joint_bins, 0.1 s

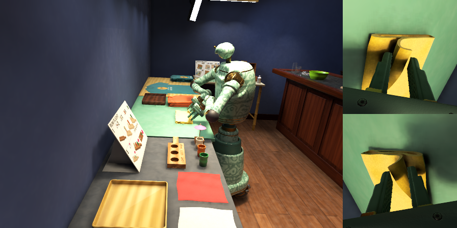R joints 62 33 -108 139 48 -132 64, 348 -116 42, 68 -1 -73, -73 1 -68, 24. L joints 46 35 -90 138 41 -129 46, 358 111 47, 68 0 -74, 74 0 68, 24. Torso joints 309. Base. Camera 534 1859 691, -1 -94 -33, -100 0 4

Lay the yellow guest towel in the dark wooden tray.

130 129 133 131 137 129 126 64 128 128 134 131 139 125 127 65 128 128 128 128
